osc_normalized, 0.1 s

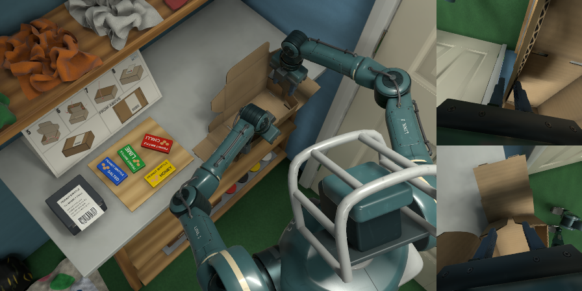R 607 -244 75, 2 0 -100, -95 -32 -2, 53. L 498 -133 32, 14 -40 -91, 95 32 0, 20. Base. Camera -104 370 1360, 41 -23 -88, -43 -90 3

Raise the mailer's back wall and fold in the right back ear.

[-0.008, 0.019, -0.004, 0.000, 0.000, 0.000, 0.02, -0.014, 0.040, 0.085, 0.000, 0.000, 0.000, 0.64, 0.000, 0.000, 0.000]
